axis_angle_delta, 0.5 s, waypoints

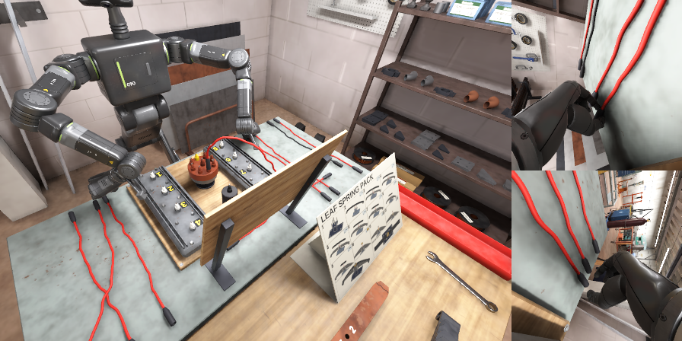R 391 -329 49, -64 -2 -77, 3 -100 0, 17, tips 15 25 124, 15 70 126, 6 44 75, -10 40 67, -21 39 60. L 399 361 14, -62 2 -78, -3 -100 0, 6, tips 15 -31 124, 16 -61 125, 7 -44 74, -10 -40 65, -21 -39 59. Base. Camera 1202 -326 764, -53 50 -68, 66 75 5

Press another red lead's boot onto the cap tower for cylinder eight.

right position: 0.0 0.0 0.0; gripper: 1.7; thumb: 0.0 0.0 0.0; index: 0.0 0.0 -0.1; middle: 0.0 0.0 0.0; little: 0.0 0.0 0.0
left position: 0.0 0.0 0.0; gripper: 0.0; thumb: 0.4 -3.4 -1.5; index: 0.6 3.3 -1.7; middle: 0.0 0.0 -0.6; ring: 0.0 0.0 -0.4; little: 0.1 -0.1 -0.4
base: 0.0 0.0 0.0
